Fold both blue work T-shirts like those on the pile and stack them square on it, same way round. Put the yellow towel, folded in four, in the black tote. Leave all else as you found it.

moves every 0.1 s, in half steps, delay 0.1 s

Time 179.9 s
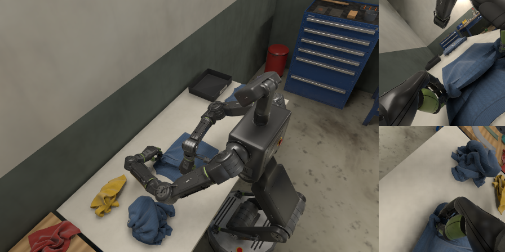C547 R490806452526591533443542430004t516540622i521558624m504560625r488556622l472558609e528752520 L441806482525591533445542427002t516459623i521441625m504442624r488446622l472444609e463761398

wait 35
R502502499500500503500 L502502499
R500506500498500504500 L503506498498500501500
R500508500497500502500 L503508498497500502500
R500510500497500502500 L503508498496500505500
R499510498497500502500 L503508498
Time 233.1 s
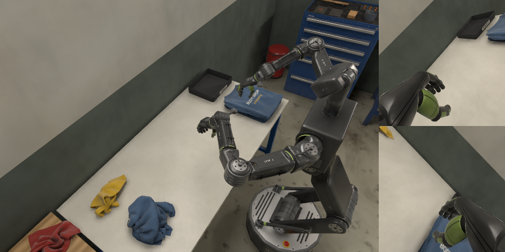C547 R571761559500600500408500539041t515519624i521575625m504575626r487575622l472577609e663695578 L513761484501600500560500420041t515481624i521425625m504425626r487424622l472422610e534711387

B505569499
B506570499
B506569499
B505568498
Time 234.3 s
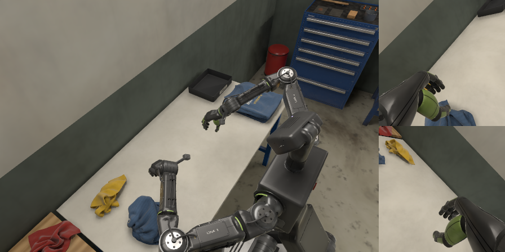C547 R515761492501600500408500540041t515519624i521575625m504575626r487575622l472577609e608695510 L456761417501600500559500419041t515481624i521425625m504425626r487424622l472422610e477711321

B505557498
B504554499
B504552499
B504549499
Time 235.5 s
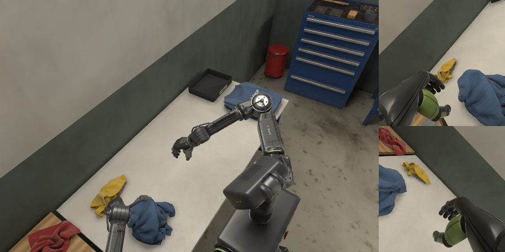C547 R477761447500600500409500541041t515519624i521575625m504575626r487575622l472577609e570695464 L418761373501600500558500419041t515481624i521425625m504425626r487424622l472422610e437711277

B502518500
B501514499
B500510500
B500506500
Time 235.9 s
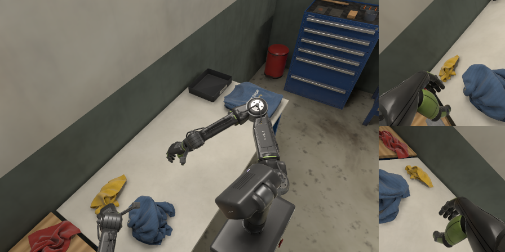C547 R472761441501600500409500541041t515519624i521575625m504575626r487575622l472577609e565695458 L412761367501600500558500419041t515481624i521425625m504425626r487424622l472422610e432711270

hold
hold
R503500498
R499510476
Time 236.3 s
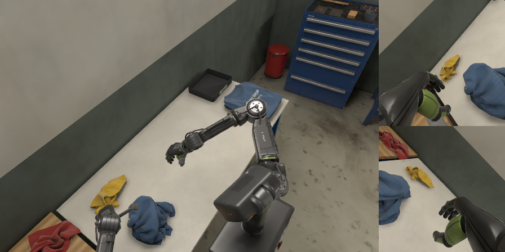C547 R471761439500600500409500541041t515519624i521575625m504575626r487575622l472577609e564695457 L411761366501600500558500419041t515481624i521425625m504425626r487424622l472422610e431711269

R494522452500502500500
R492528442
R492528442500502500500
R494528442
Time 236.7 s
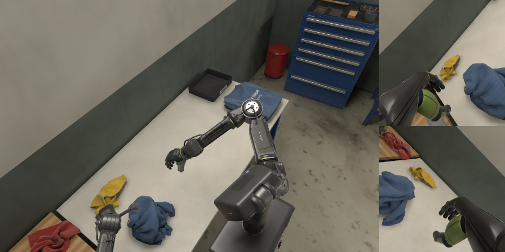C547 R470765432500600500409500542041t515519624i521575625m504575626r487575622l472577609e558695456 L411761366501600500558500419041t515481624i521425625m504425626r487424622l472422610e431711269

R496528444501502502500e449500488
R494528442
R494528442500502500500
R493526443
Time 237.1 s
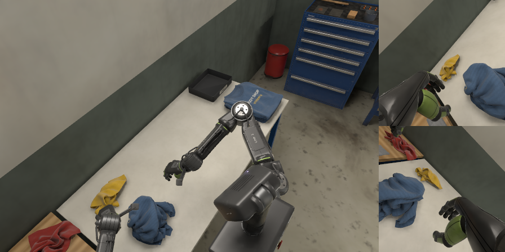C547 R469772419500600500410500543041t515519624i521575625m504575626r487575622l472577609e547696454 L411761366501600500558499419041t515481624i521425625m504425626r487424622l472422610e431711269

R493526443500502500500i500499500m500499500r500499500
R494528445
R494528445498502501500e442516476
R494528442498502501500e441514471
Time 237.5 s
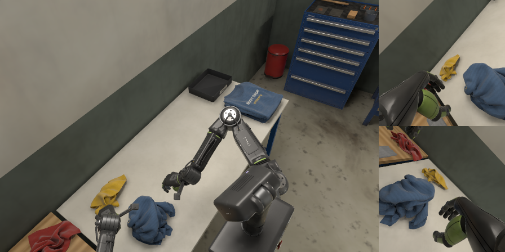C547 R467778407500600500410500544040t515519624i521574625m504574626r487575622l472577609e535699450 L411761366501600500558500419041t515481624i521425625m504425626r487424622l472422610e431711269

R494528445e442518468
R491534454500504500500
R489538466
R489542471500504500500
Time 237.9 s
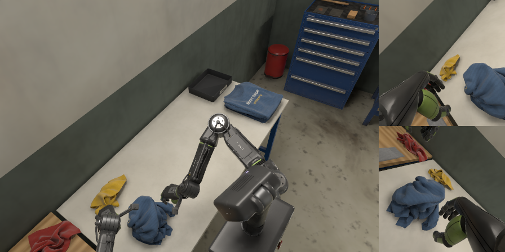C547 R465785395500600500411500546040t515519624i521574625m504574626r487574622l472577609e523703443 L411761366501600500558500419041t515481624i521425625m504425626r487424622l472422610e431711269

R489542471501504502500
R489540471501506502500e465548479
R487542470e469562478
R487542470498504501500
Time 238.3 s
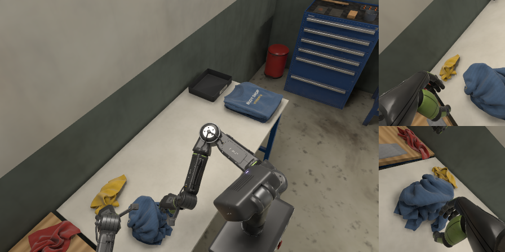C547 R462794389500600500413500549040t515519624i521574625m504574626r487574622l472577609e514712438 L411761366501600500558500419041t515481624i521425625m504425626r487424622l472422610e431711269

R489542471498504501500
R486538471501504502500e475550473 Le498500501
R489538471500504500500e482558479
R494524482500504500500e490542487 Le500496500
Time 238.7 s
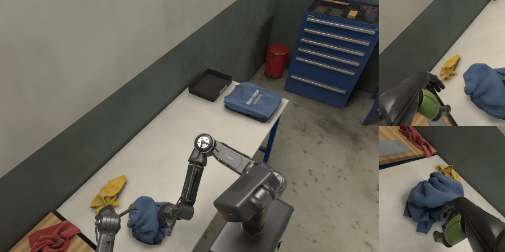C547 R458804382500600500414500552040t515519624i521574625m504574626r487574622l472577609e509723433 L411761366501600500558500419041t515481624i521425625m504425626r487424622l472422610e431711269

R501508494
hold
hold
hold
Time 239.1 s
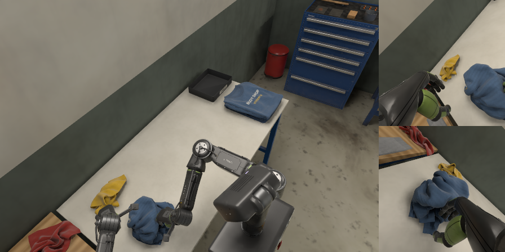C547 R457807380500600500415500553040t515519624i521574625m504574626r487574622l472577609e507729431 L411761366501600500558500419041t515481624i521425625m504425626r487424622l472422610e431711269

hold
R501498502
hold
R502498503
hold
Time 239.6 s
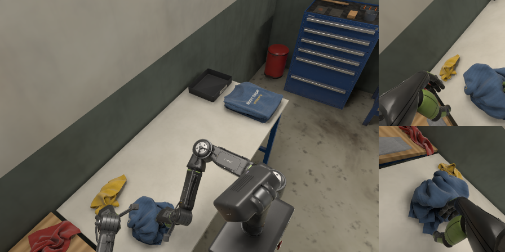C547 R457807380500600500415500553040t515519624i521574625m504574626r487574622l472577609e507729431 L411761366501600500558500419041t515481624i521425625m504425626r487424622l472422610e431711269

hold
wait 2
R503504498498510501500t501504500i500498500m500498500r500493500l500493500
R505512496498522501500t501509499i500496499m501497499
R506514495500526500500t500503500i500499500m500498500l500493500
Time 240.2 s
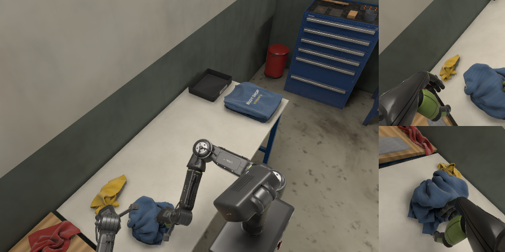C547 R457808380500600500417500556039t515519624i521573625m504574626r487573622l472576609e507729431 L411761366501600500558500419041t515481624i521425625m504425626r487424622l472422610e431711269

R505514496500526500500t500507498i500496499m500497499r500497500l500496500
R505512496501526502500t499500500i500500501m500499500l500498500
R505512496501524502500t501507498i500496499m500498499
R505512496500516500500t500499501i500501500r500499500l500499500
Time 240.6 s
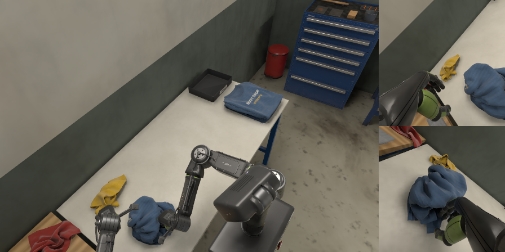C547 R458811379500600500429500571028t515527623i521570625m504571625r487567622l472569609e505735427 L411761366501600500558500419041t515481624i521425625m504425626r487424622l472422610e431711269

R503512500500508500500t501507499i500496499m500497499r500499500e496506491
R501510502t500498501i500500501m500500501
R501510502500502500500t500506499i500496500m500498500r500499500l501499500
R503510500500504500500t499495501i500501501m500500501r500503500l501503500
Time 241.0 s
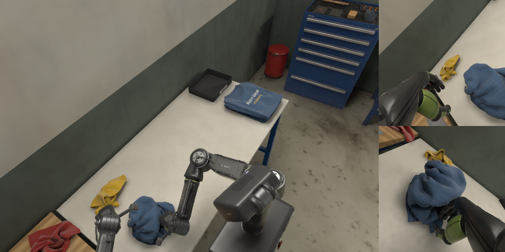C547 R458814379500600500435500576023t516530623i521568625m504569624r487566622l472568609e504737424 L411761366501600500558500419041t515481624i521425625m504425626r487424622l472422610e431710269

R503508500
R503504500l500503500
hold
Ri500501500
